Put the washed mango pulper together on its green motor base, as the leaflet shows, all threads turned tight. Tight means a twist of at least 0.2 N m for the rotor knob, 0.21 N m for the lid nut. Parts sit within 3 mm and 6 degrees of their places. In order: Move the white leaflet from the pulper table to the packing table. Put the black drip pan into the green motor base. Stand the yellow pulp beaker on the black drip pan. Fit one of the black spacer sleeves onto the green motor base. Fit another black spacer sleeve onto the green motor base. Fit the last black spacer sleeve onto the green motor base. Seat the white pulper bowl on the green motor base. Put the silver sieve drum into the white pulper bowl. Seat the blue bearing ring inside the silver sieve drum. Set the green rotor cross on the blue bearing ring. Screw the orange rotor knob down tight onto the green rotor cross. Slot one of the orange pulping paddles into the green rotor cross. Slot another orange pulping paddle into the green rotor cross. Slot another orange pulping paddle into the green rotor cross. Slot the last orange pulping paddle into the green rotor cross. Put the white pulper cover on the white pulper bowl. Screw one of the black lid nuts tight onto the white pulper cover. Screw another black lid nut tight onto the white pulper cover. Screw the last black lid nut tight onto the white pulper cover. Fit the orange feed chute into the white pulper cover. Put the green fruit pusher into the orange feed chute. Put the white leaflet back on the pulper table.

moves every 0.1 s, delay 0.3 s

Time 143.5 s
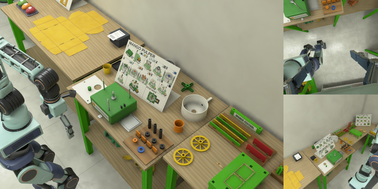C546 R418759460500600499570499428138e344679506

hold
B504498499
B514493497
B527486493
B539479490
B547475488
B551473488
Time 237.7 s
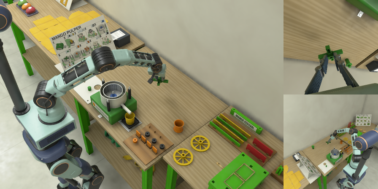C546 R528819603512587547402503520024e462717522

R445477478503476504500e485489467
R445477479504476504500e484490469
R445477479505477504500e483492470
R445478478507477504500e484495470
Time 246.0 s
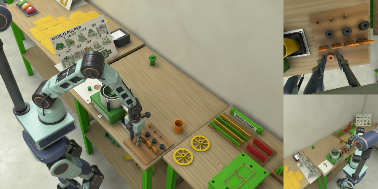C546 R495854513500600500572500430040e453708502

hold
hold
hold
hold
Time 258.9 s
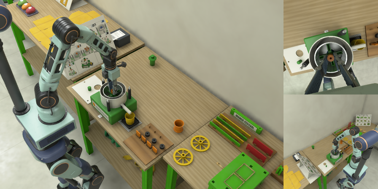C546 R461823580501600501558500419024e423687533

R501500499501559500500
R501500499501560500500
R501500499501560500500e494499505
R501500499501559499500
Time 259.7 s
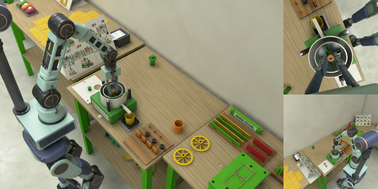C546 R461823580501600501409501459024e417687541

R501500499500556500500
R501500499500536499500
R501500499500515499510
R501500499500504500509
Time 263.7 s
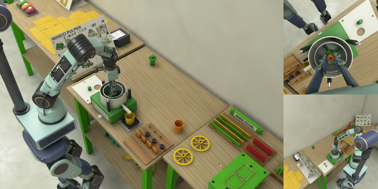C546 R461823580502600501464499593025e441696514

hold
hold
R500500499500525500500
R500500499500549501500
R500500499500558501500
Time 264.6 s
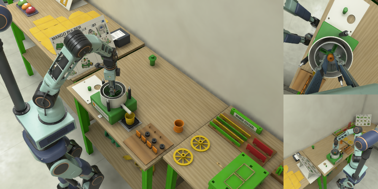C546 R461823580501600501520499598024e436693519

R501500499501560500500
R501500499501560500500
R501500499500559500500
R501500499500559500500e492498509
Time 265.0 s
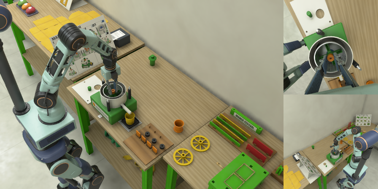C546 R461823580501600500589499547024e430689526

R501500499500559500500
R501500499501560500500
R501500499501559500500
R501500499501560500500
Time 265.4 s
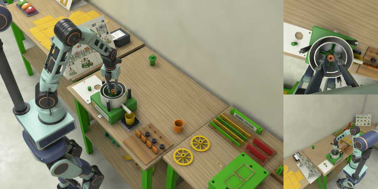C546 R461823580501600501592499461024e425688531

R501500499501559500500
R501500499501559500500
R501500499501559500500
R501500499501560500500
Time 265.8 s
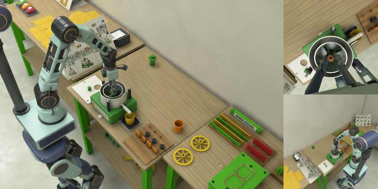C546 R461823580502600500528500404024e421687536

R501500499501560500500
R501500499501560499500
R501500499501560499500e494499505
R501500499501560499500
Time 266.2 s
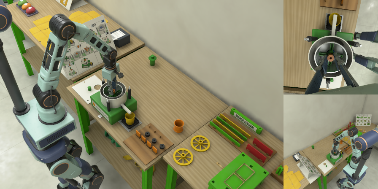C546 R461823580501600500444500417024e418687540

R501500499501559499500
R501500499500560499500
R501500499500556499500
R501500499500535499500
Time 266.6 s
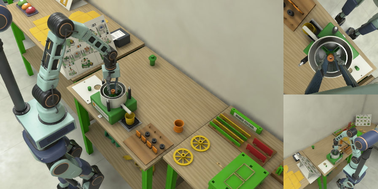C546 R461823580501600501400501491024e416687543

R501500499500515499510
R501500499500504500509
hold
hold
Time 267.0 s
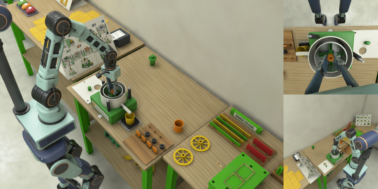C546 R461823580501600501420500560024e413687546

R500500501500496499500
R500500500500476499500
R500500500500454500500
R500500500499444500500
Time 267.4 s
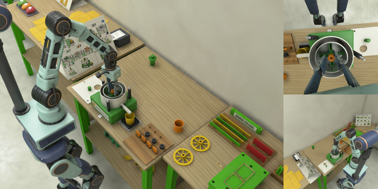C546 R461823579501600501422500563033e413687546

R500500500499442500500
R500500500500442500500
R500500500500443500500
R500500500500442500500
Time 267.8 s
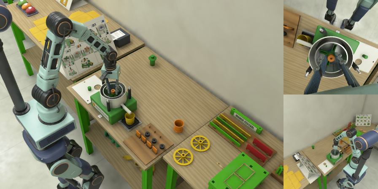C546 R461823579501600501401501511033e414687544

R500500500500443500500e509500489
R500500500500443500500
R500500500499442500500
R500500500499442500500
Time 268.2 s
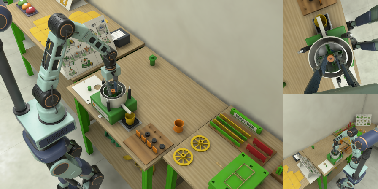C546 R461823579501600501427501431033e417687541

R500500500500442500500
R500500500500443500500
R500500500500443500500
R500500500499442500500
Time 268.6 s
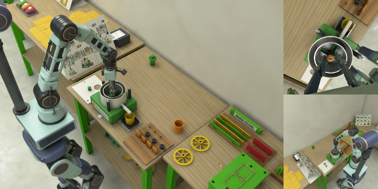C546 R461823579501600500506500400033e421687537

R500500500499443500500e511503488
R500500500500442500500
R500500500500442500500
R499500500500442500500
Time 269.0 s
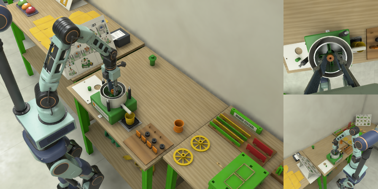C546 R461823579501600501580499440033e424688533

R500500500500443500500
R500500500499442500500
R500500500499442500500
R500500500500442500500e515508484
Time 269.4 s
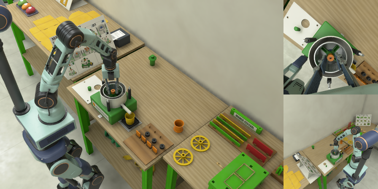C546 R461823579501600501598499522033e429689528

R500500500500446500500
R500501500500465500500
R500501500500487500467
R500500500500497500500
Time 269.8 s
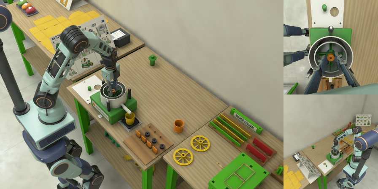C546 R461823579501600500546499589033e434692522

hold
hold
hold
hold
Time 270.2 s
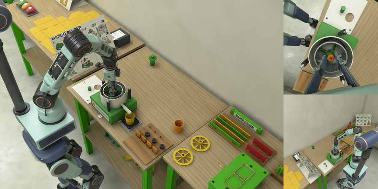C546 R461823579501600501515499599027e437693519

hold
hold
R500500499500524500500
R500500499500548500500
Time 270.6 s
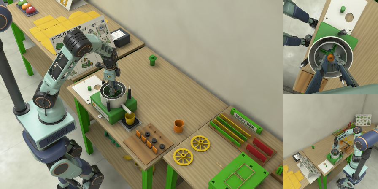C546 R461823580501600501516499599024e437693519

R500500499500558500500
R500500499501558500500
R500500499501559500500
R500500499500559500500
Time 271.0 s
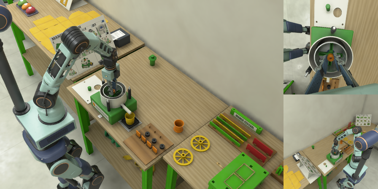C546 R461823579501600501557499582024e434691522

R500500499500558500500
R500500499500559500500e491497510
R501500499500559500500
R501500499500557500500
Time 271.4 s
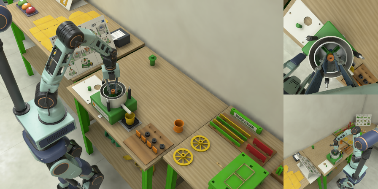C546 R461823579501600501600499510024e428689528

R501500499501558500500
R501500499501559500500
R501500499501558500500
R501500499501558500500
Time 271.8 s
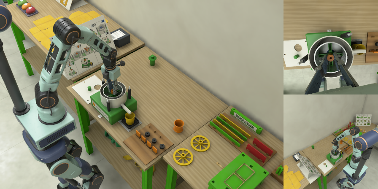C546 R461823580501600500572499430024e424688533

R501500499501558500500
R501500499501558500500
R501500499501558500500
R501500499501559500500
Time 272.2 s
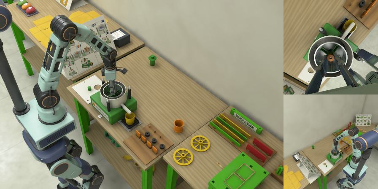C546 R461823580501600500493500400024e420687537

R501500499501558499500e495499505
R501500499501557499500
R501500499501558499500
R501500499500557499500
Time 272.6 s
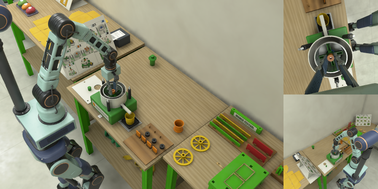C546 R461823580501600501419501441024e417687541

R501500499500552499500
R501500499500545499500
R501500499500536500500
R501500499500527500500
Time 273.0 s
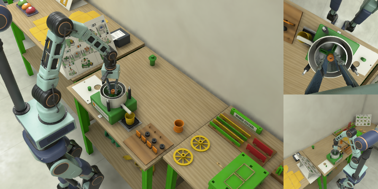C546 R461823580501600501402501522024e415687544

R501500499500516500500
hold
R501500499
hold
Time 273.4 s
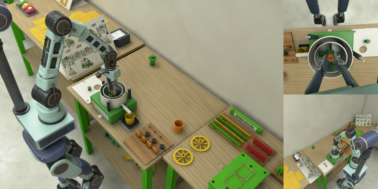C546 R461823580501600501422500563024e413687547

R501500499500502499510
R501500499500502499509
hold
hold
R499498501
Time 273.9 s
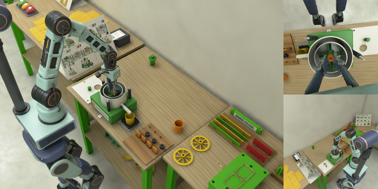C546 R461823580501600501424500565025e412687547

R500489500
R501477499500499500500
R504466495500496500500
R509462488500491500486
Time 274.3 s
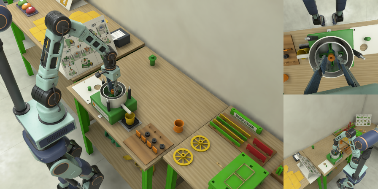C546 R461823579502600501425501566033e412687547

R517474474499482501500
R525491462499473501500
R531509455499467501500
R533521451499464500500
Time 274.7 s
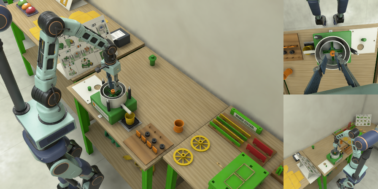C546 R463810577502600501421501561030e406683538

R534526449500463500500
R534526449500463500500
R535527448499463499500
R533528451499463499500
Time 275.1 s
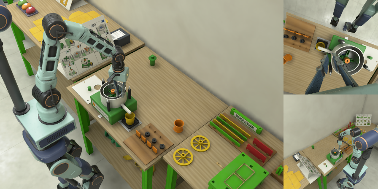C546 R475812558501600501402501519020e413684535

R530531454499466500500e540519479
R526533461500471499500e537521478
R519533472500480499500e532520484
R511531484500488499500
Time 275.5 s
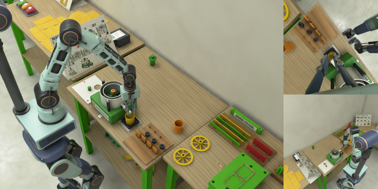C546 R490824536500600500407500464020e430690531

R505525493499494499500
R501518498
R500509501
hold
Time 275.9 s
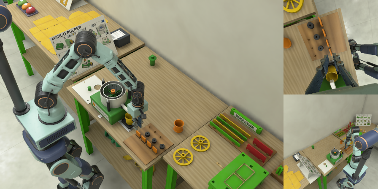C546 R499838523500600500423500437020e445699524

hold
hold
hold
hold
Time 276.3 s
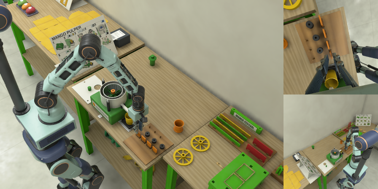C546 R500843523500600500424500436020e448702524

hold
hold
R500500501
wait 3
R499508500501499500500
R499515501
R499519500
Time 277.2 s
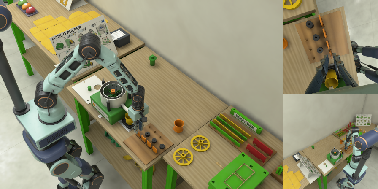C546 R499843523500600500424500436020e448702524

R500517500
R500511500
hold
hold
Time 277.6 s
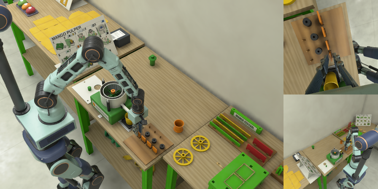C546 R499849523500600500424500435020e451705524

R500499500500500500481
R500500500
hold
hold
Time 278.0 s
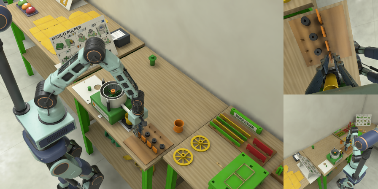C546 R499851523500600500424501435019e453706524

hold
hold
hold
hold
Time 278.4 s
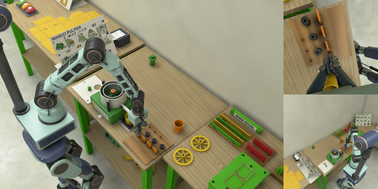C546 R499851523500600500424500435004e453706524

R500489500
R499476502
R494463509
R488456519
R482454529
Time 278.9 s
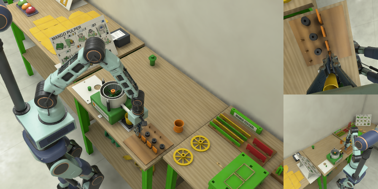C546 R499849523500600500424501435004e452705524

R476457536
R473461541
R472463544
R472464544
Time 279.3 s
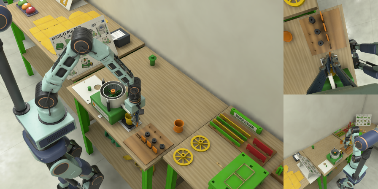C546 R494831531501600501424501435004e438694527

R471466544
R471469545
R471475545
R474492540
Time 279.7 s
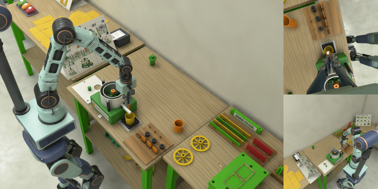C546 R482815549501600500424501435004e420685531

R479510532
R489526520501500500500
R495534508
R498530502
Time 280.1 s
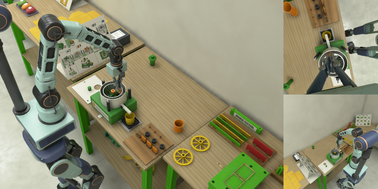C546 R469805568501600500424501435004e409682532

R500519500
R500509500
hold
hold
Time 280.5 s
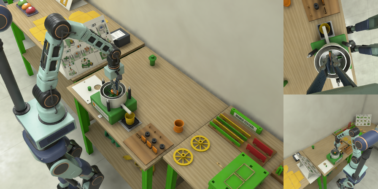C546 R466817573500600501424501435004e415685538

hold
R500504500
R500508500e507503500
R500510500
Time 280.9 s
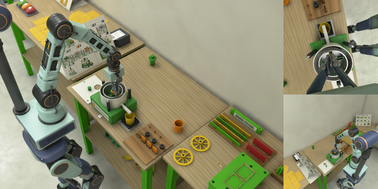C546 R466819573501600501424501435004e416686538

R500509499
R499508500
R500507500
R501505500
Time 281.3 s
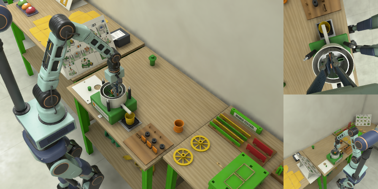C546 R466823573501600501424501435004e418687539

hold
hold
R500501500500500500510
R500501500500500500509
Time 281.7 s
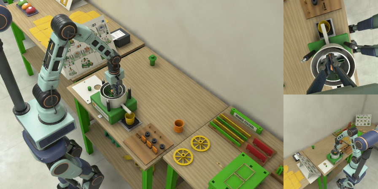C546 R466825573501600501424501435004e420688540

hold
hold
R500494499
R500483500
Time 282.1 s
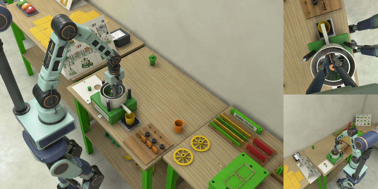C546 R466825573501600501424501435015e420688540

R502470497
R506460492
R513464481500500501504
R523480467
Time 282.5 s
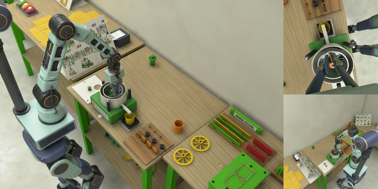C546 R466820573501600501424501435015e418686539

R531498455
R535513449
R535522449
R534525449
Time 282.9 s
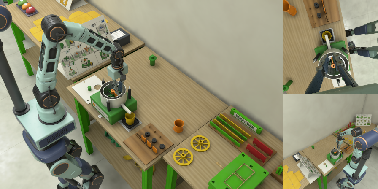C546 R474808562500600501424501435019e412683531

R535526449
R534526449499500499500
R534529451
R532533454
